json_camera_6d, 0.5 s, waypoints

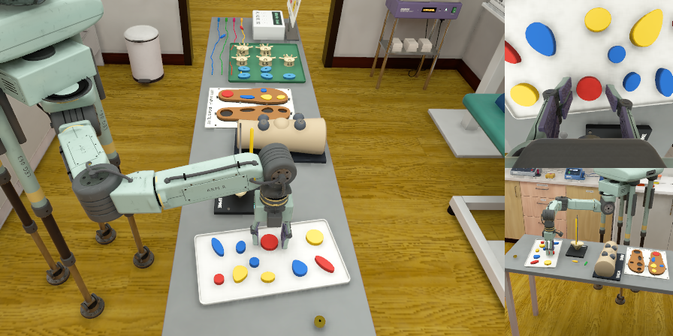R 44 174 949, -3 73 68, -100 1 -5, 58. Base. Camera 798, 3 -73 -68
{"arm": {"position": [0.044, 0.174, 0.949], "rotation": [0.038, 0.680, -0.732, -0.999, 0.005, -0.046], "gripper": 0.058}, "base": [0.000, 0.000, 0.000]}

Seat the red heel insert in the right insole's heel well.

{"arm": {"position": [0.044, 0.174, 0.950], "rotation": [0.039, 0.678, -0.734, -0.999, 0.009, -0.044], "gripper": 0.040}, "base": [0.000, 0.000, 0.000]}
